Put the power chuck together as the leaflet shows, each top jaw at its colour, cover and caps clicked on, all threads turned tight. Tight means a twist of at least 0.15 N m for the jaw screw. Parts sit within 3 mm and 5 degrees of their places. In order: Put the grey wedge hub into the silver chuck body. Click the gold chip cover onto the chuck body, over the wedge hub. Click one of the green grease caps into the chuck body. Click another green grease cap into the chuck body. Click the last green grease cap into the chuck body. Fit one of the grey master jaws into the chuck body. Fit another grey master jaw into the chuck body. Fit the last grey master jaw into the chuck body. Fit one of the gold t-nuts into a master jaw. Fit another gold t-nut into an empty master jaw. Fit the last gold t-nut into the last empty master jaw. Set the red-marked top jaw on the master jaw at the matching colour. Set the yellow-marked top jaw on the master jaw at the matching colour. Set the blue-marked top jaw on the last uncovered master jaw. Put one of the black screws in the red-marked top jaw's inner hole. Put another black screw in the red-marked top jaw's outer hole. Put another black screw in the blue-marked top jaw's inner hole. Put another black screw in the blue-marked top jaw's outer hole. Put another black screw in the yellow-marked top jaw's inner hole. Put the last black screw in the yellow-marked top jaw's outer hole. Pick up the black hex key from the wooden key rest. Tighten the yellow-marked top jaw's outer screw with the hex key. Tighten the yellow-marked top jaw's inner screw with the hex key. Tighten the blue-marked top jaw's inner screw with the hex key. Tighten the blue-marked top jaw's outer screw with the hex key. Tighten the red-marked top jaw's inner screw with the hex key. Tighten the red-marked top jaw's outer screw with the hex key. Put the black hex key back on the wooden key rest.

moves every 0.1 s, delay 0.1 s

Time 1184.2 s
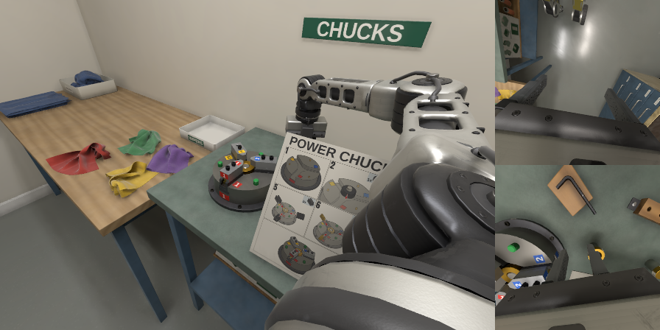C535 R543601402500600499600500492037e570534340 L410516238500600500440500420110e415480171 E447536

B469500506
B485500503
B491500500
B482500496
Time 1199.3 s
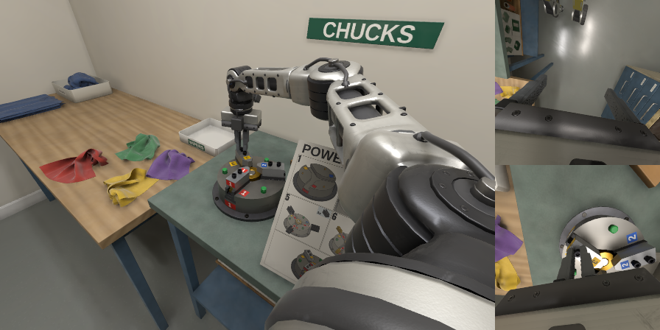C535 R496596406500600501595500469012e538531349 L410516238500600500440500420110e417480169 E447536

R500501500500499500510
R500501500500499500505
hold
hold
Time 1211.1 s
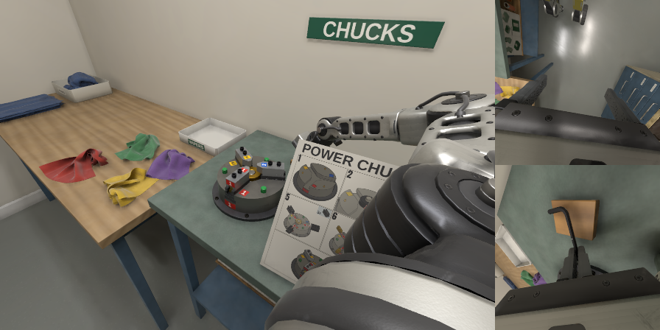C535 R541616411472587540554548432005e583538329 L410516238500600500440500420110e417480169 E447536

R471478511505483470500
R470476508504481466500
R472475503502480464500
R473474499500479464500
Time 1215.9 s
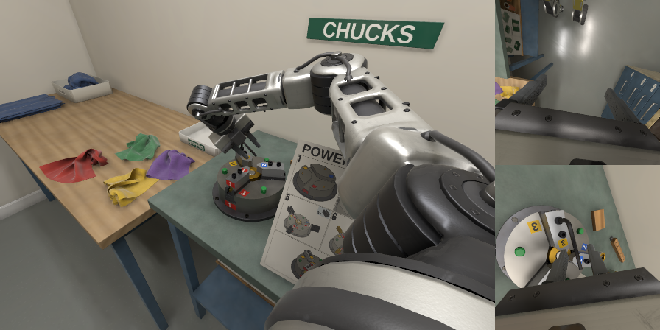C535 R504590394549582529574443537037e540528348 L410516238500600500440500420110e417480169 E447536

R493501508487499525500
R493501508487499524515
R493501511488499520500
R492502514490499515506
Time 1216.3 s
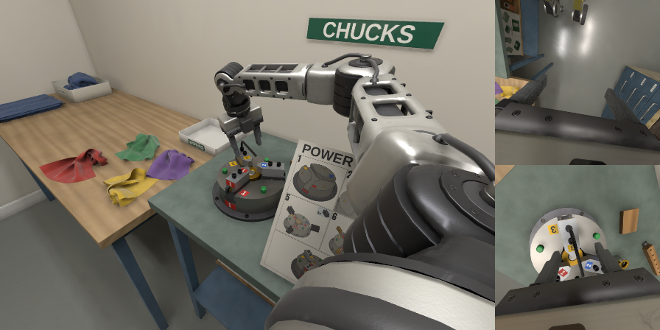C535 R501590397515598512587482545066e549529347 L410516238500600500440500420110e417480169 E447536

R491502514493500509500
R492502510496500503500
R496501496498498500500
R498501482500496500500
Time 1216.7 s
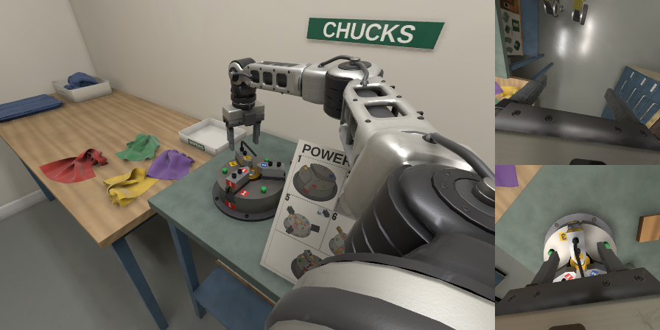C535 R497591403500600500588500547072e544531348 L410516238500600500440500420110e417480169 E447536

R495500476501496500500e516496497
R488500476500496500500
R476500480500495500500
R467500486500493500500
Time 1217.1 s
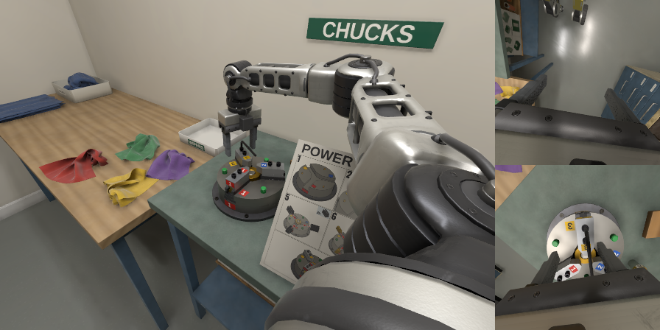C535 R494591394500600500585500552072e548530347 L410516238500600500440500420110e417480169 E447536

R463500500500493500500
R468500516500493500500
R480501529499493500500
R495501535500493500500
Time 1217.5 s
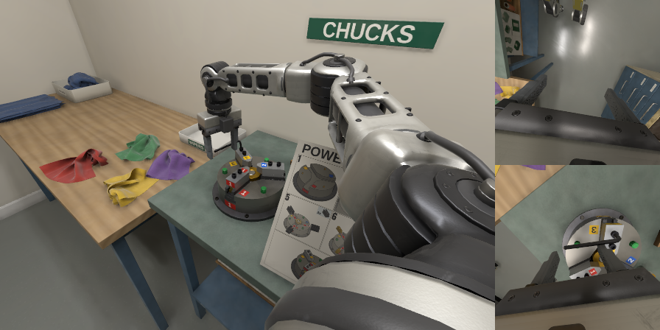C535 R479591395500600500579500561072e531530349 L410516238500600500440500420110e418480169 E447536

R513500533500493500500
R528500527501493500500
R538500513501493500500
R541500497500493500500
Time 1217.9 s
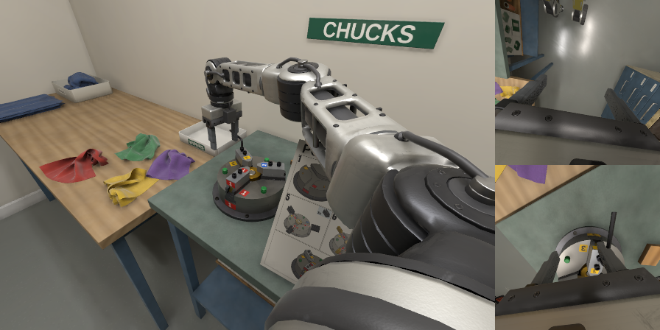C535 R486591408500600500572500569072e529531349 L410516238500600500440500420110e418480169 E447536

R535500480500493500500
R524500468500493500500
R507500461500493500500
R491500462500493500500
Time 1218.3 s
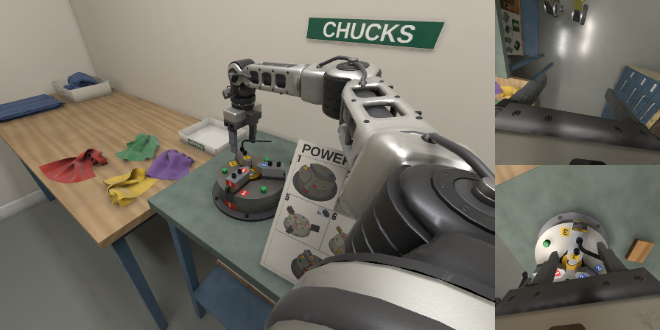C535 R498592400500600500565500576072e547531347 L410516238500600500440500420110e417480169 E447536

R475500471500493500500e499496500
R466500484499493500500
R464500501499493500500
R469501517500493500500
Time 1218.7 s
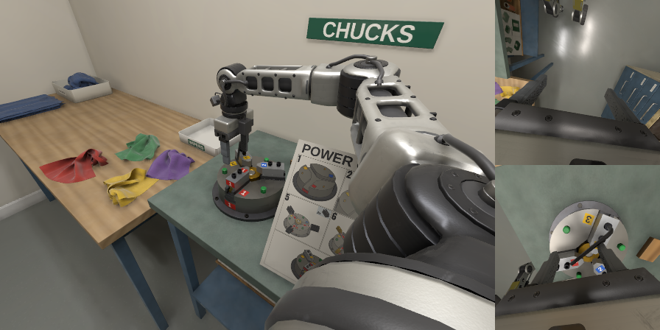C535 R488591388500600500556500583072e545529348 L410516238500600500440500420110e417480169 E447536

R482501530500493500500
R496500536500493500500
R514500534500493500500
R528500526500493500500
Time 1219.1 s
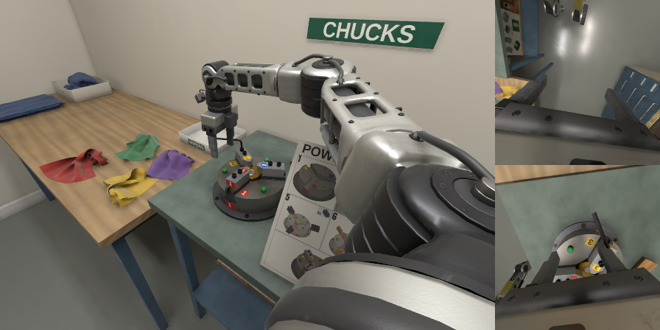C535 R482592399500600500548500588072e533530349 L410516238500600500440500420110e418480169 E447536

R538500512501493500500
R541500497501493500500
R535500480500493500500
R524500468500493500500
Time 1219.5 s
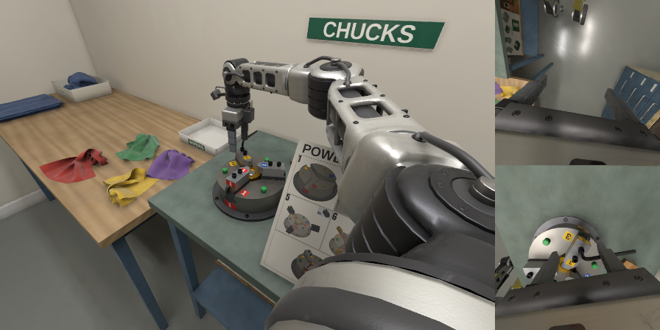C535 R496592405500600500539500592072e541531348 L410516238500600500440500420110e417480169 E447536

R507500462500493500500
R490500463500493500500
R475500473499493500500
R466500486499493500500e479495506
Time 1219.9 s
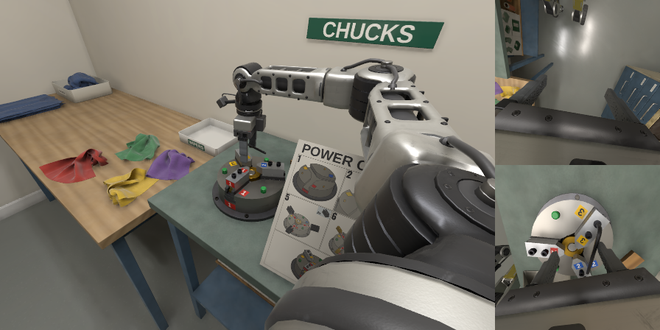C535 R499592389500600501527499596072e555531345 L410516238500600500440500420110e417480169 E447536

R465501503499493500500e466494509
R470500519500493500500
R483500531500493500500
R497500537500493500500
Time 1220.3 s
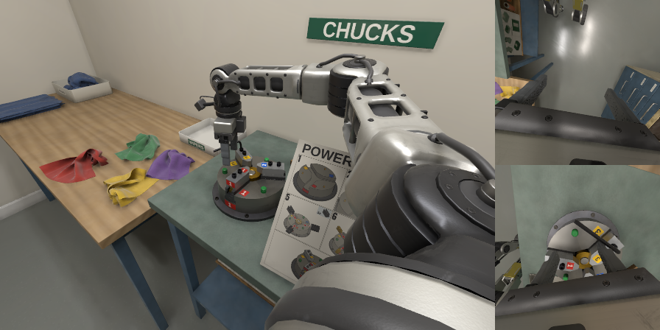C535 R487592390500600500518500598072e544529348 L410516238500600500440500420110e417480169 E447536

R515501534500493500500
R529500527501493500500
R539500512501493500500
R542500497500493500500
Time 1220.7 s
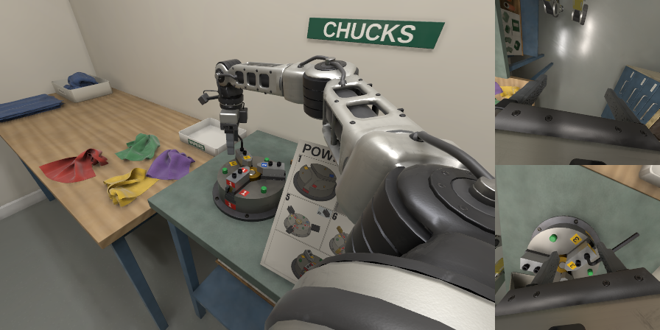C535 R491592404500600500508500600072e537531349 L410516238500600500440500420110e418480169 E447536

R535500480500493500500
R523500468500494500500
R505500463500494500500
R489500465500493500500
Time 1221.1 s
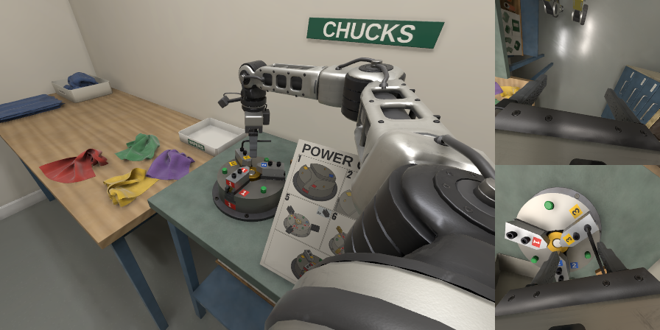C535 R505592397500600500498500600072e555531345 L410516238500600500440500420110e417480169 E447536

R475500474500493500500
R467500487500493500500
R464501505499493500500e466494510
R469501521499493500500
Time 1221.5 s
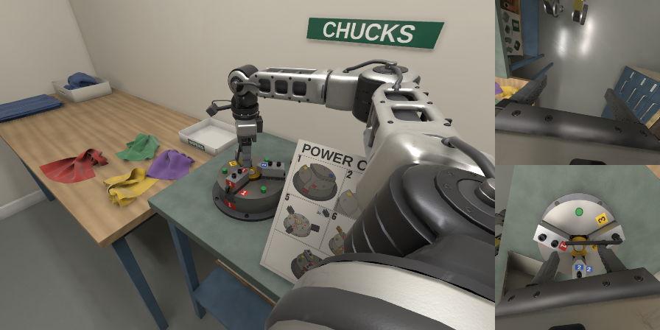C535 R497592386500600501488499599072e556531345 L410516238500600500440500420110e417480169 E447536

R483500533500493500500
R499500537500493500500
R517500535500493500500
R530500527500493500500
